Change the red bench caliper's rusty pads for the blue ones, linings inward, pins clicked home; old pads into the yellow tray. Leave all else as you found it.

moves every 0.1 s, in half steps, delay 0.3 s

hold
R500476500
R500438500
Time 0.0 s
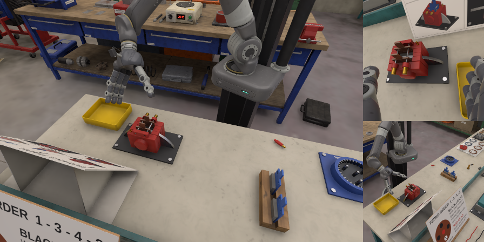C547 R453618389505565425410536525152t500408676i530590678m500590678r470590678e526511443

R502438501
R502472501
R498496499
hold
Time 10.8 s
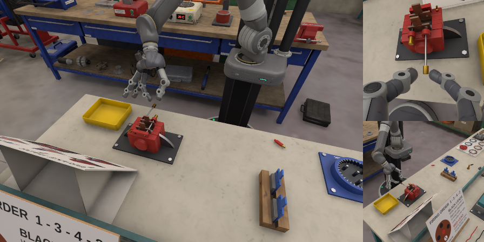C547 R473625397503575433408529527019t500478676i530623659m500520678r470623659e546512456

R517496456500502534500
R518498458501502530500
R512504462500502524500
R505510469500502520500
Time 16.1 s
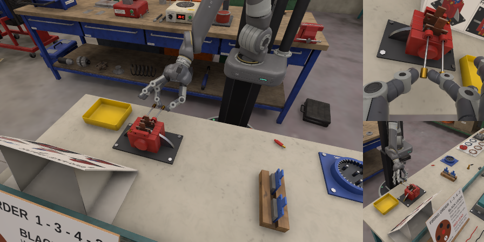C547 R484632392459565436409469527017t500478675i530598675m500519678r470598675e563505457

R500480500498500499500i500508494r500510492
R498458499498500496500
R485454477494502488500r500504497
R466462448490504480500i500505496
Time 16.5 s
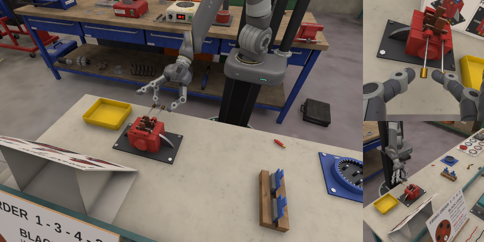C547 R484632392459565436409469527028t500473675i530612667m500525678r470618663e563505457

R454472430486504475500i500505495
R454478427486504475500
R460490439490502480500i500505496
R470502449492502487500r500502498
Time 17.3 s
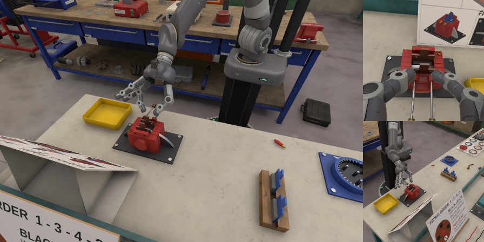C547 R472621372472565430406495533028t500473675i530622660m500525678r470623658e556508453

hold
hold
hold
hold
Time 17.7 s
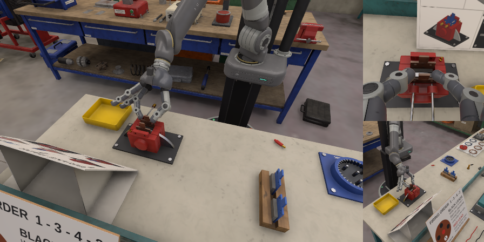C547 R470624368472565429406496533028t500473675i530623658m500525678r470623659e553510450

hold
R499500502
hold
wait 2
Rt500504500i500501498m500496500r500502498
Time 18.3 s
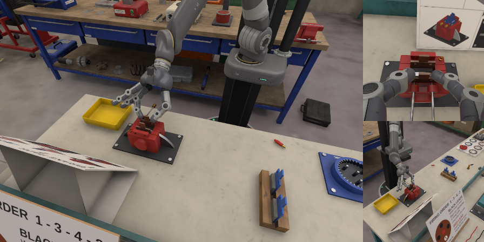C547 R471624368472565429406496534028t500473675i530623658m500525678r470623659e553510450

hold
Rm500495500
Rt500504500m500495500
Rt500504500m500496500
Rm500501500
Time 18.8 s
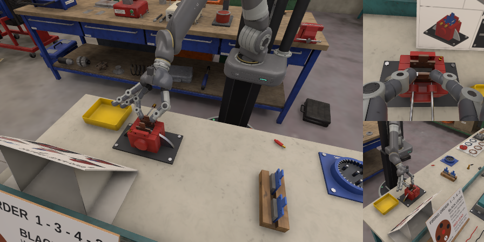C547 R470624368472565429406496534022t500476675i530620661m500522678r470622659e553510450

Rt500501500m500496499
Rt500511496i500503498m500480492r500500499
Rt500520491i500499501m500466483r500496503
Rt500525488i500495504m500461478r500493505
R500488500i500492506m500463479r500494505
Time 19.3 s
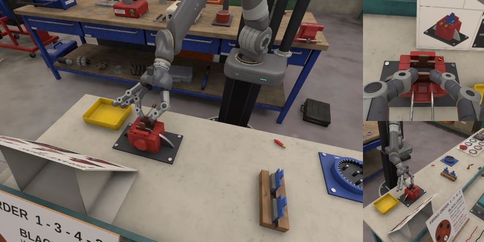C547 R470624368472565429406496534017t500479676i530619662m500519678r470622660e553510450

R500464500t500525488i500492506m500462479r500496503
R500442500i500493505r500498501
R502434501i500493505r500498501
R498432503i500495503r500498501
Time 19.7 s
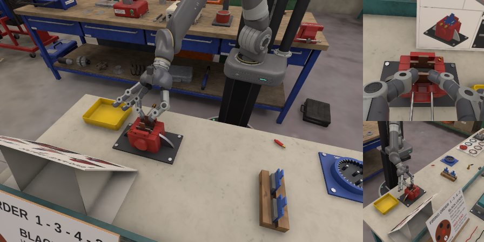C547 R470622368472565429406496533013t500480675i530614666m500517677r470611668e553510450

R491426509i500498501r500495503
R478434521
R453462545i500497501r500495503
R432490564
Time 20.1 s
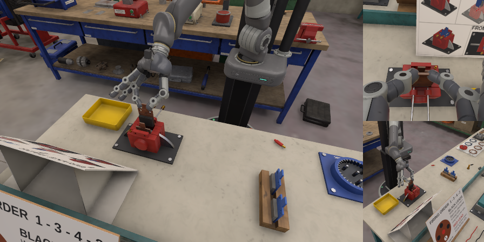C547 R470608369472565429406496534013t500480675i530606671m500517677r470608670e560506454

R423506573i500495503r500497501
R423512573i500494503
R427520571r500498501
R427528571r500496502e436526510
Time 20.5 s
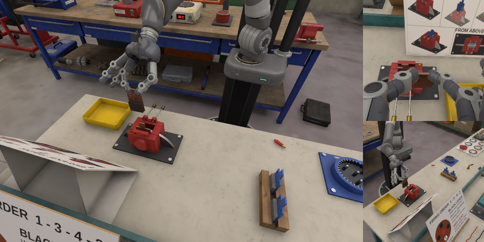C547 R458601379472565429406496534013t500480675i530603672m500517677r470603673e560506456

R428532569i500497501
R428534569
R429534567
R428534569i500499500r500498501
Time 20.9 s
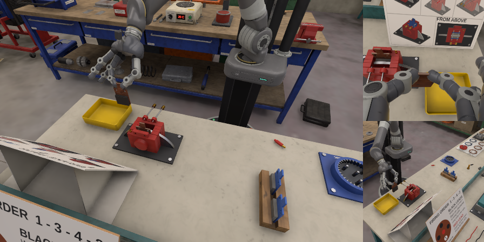C547 R442606395473565429406496533013t500480675i530598675m500517677r470599675e547511457

R429532572
R441528558
R469514529
R495502506
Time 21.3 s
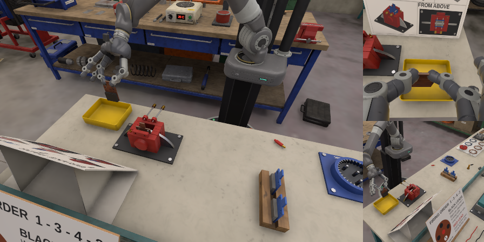C547 R425614410473565429406497533013t500480675i530595676m500517677r470596676e532519459

hold
hold
hold
R503528502
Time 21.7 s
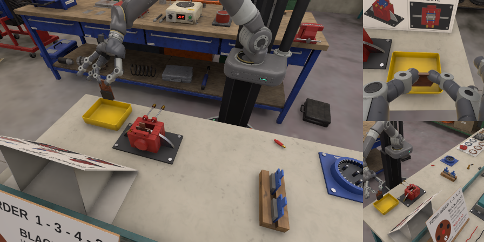C547 R419617416473565429406496533013t500480675i530595676m500517677r470596676e525525462

R506558505500498500500
R502566504498498499500
R500554503
R503534500
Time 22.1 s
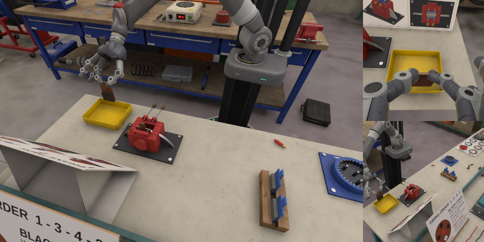C547 R420621416472565429406496533013t500480675i530595676m500517677r470596676e524525462

R501518498
R497506490
R494502478506500499500
R487502456508500499500
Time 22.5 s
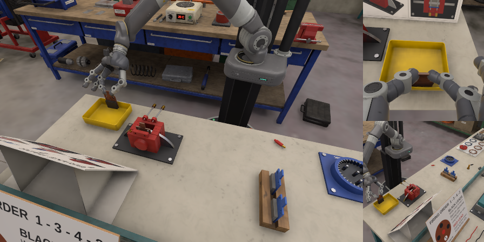C547 R420632416473564428405497532013t500480675i530595676m500517677r470596676e519530463

R482504440510500497500
R481512434514500495500
R481520437521500495500
R484528444527502493500
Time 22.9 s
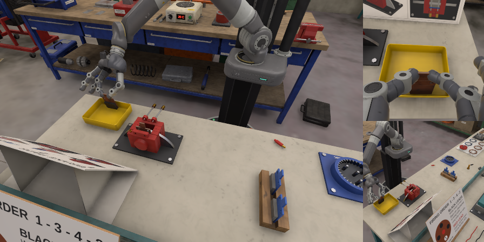C547 R418632409474567431405496532013t500480675i530595676m500517677r470596676e519531459

R485534449531502491500
R486540458533500492500
R489544465531500491500
R493542475527500493500
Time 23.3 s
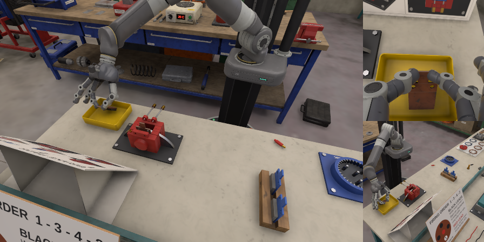C547 R414638397478579443405496532012t500481674i530595676m500516677r470596676e518537446

R494536484521500495500
R499520492511500498500
hold
hold
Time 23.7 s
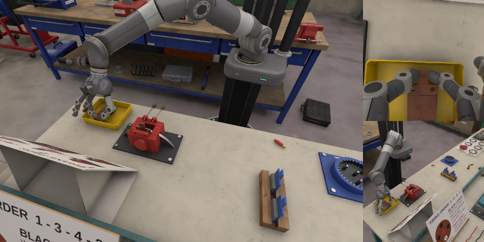C547 R412647390484591463405495530013t500481674i530595676m500517677r470596676e515548432

R500498500500500500500t500519492m500470486
Rt500507498m500489497
Rt500499500m500501500
Rt500498500m500502500
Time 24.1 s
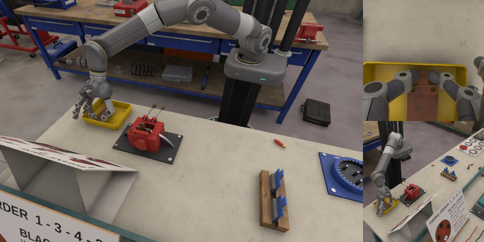C547 R412649390484593466405495530013t500481674i530595676m500517677r470596676e515551430

Rt500497499m500502499
Rt500497499m500503499
Rt500497500i500507497m500504500r500507497
Rt500497501i500516492m500504500r500516491
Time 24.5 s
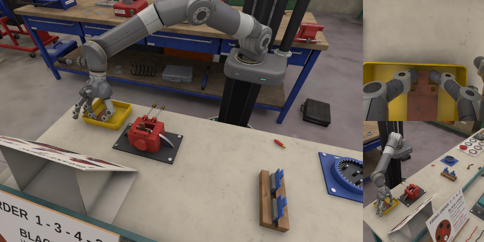C547 R412649390484593466405495530018t500478675i530595676m500520678r470596676e515552429

R500494500i500517491r500516490
R500466500t500498501i500516489m500502500r500514491
R503434500t500498501i500514490r500513490
R510422497497500500500i500511491r500511491
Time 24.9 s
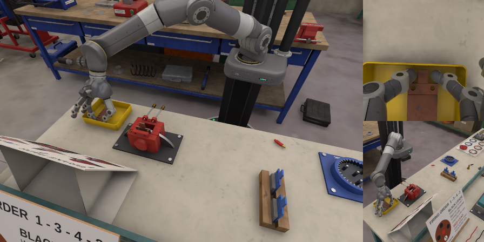C547 R412649390484593466405495530025t500475675i530606671m500523678r470606671e515552429

R519426491494500501500i500507494r500505496
R536438484490500500500r500505496
R554448477484498501500i500503497r500505496
R569456469480498503500
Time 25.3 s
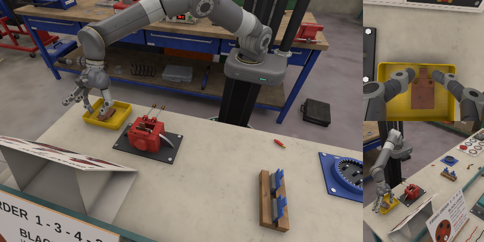C547 R414635389484592464405495531027t500474676i530622660m500525678r470619662e518546431

R580460464478498504500
R586464463475498504500i500503497
R585466465475498504500
R583470464478498504500i500503497e557450527
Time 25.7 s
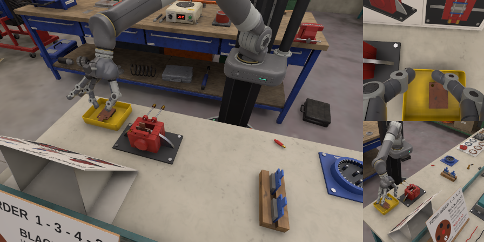C547 R426624383482586453405497530028t500473676i530620661m500525678r470624658e528532434

R584476462479500505500i500503497e557458524
R589490463482500504500i500503497
R588502467484502506500i500503497
R579512466486504505500
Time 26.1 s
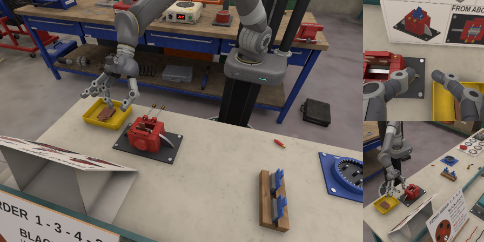C547 R445616375479575438405498530028t500473676i530618663m500525678r470625657e542518441

R569520466491502506500i500505496
R547524470494502505500
R523524472i500506495
R505524472498500499500i500505496
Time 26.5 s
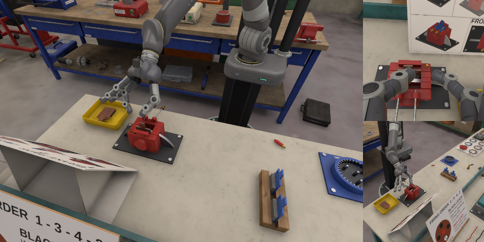C547 R464617367474567430405497532028t500473676i530616665m500525678r470625657e553511446

R496522475i500504496
R495514486i500503497
hold
hold
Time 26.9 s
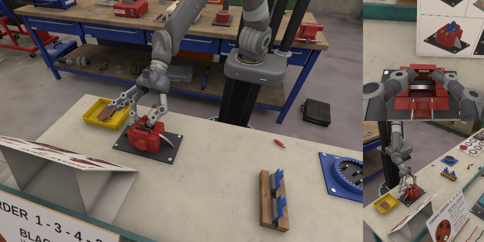C547 R468622360473565429406497533028t500473676i530622659m500525678r470625657e553511445

hold
R498500499
Rt500505500m500496501
hold
Rt500505500m500495500
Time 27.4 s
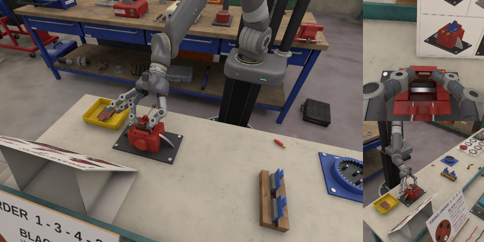C547 R468623359473565429406497533028t500473676i530624657m500525678r470625657e552512443

Rt500505500m500494500
Rt500505500m500494500
Rt500501500m500498500
Rt500510496i500497503m500484493r500497503
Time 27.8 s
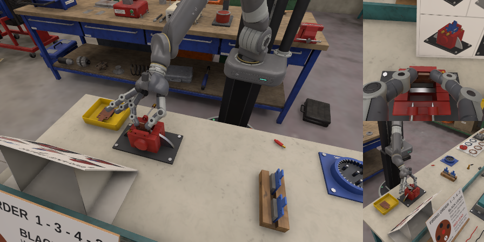C547 R468623359473565429406497533020t500478676i530624657m500521678r470625657e551513443

Rt500520491i500493506m500470484r500493506
Rt500527487i500493506m500460477r500493506
Rt500526487i500492506m500462478r500492506
R500484500t500526487i500492506m500461478r500492506
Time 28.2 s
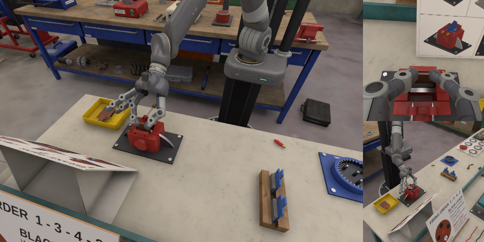C547 R468623359473565429406497533015t500480676i530624657m500519679r470624657e551513443

R500458500i500492506r500492506
R502438501i500492505r500492505
R502432501i500492505r500492505
R496428505i500493504r500493504
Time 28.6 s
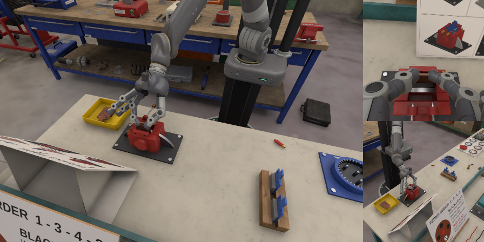C547 R468623359473565429406497533013t500481675i530614665m500517678r470615665e552512443

R488424513i500493504r500493504
R470440535
R450472560i500495502r500495502
R432498577
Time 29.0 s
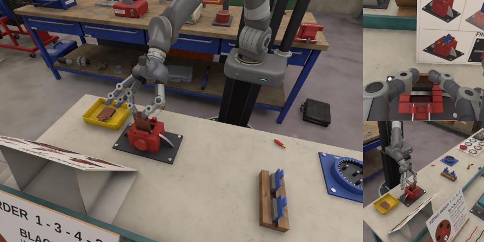C547 R467608360473565429406497533013t500481675i530605672m500518678r470605672e559508448

R429508582i500496501r500497501
R432516581i500496501r500496502
R433524580
R431528579499500502500
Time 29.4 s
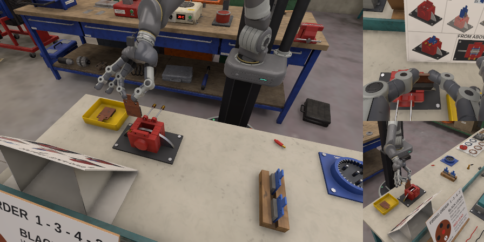C547 R457601371473565429406497533013t500481675i530598675m500518678r470598675e557508451

R431532579
R433534580
R434534578
R434532578500500500500
